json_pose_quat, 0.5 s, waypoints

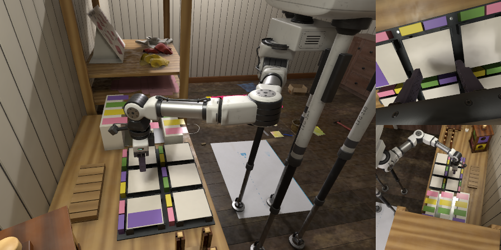R 781 194 111, 1 -4 -100, 1 -100 4, 62. Base. Camera 753 798 659, -18 -82 -55, -98 19 4
{"arm": {"position": [0.781, 0.194, 0.111], "rotation": [0.020, 1.000, 0.007, 0.004], "gripper": 0.062}, "base": [0.000, 0.000, 0.000]}

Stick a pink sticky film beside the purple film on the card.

{"arm": {"position": [0.728, -0.010, 0.118], "rotation": [0.007, 1.000, 0.008, 0.003]}}
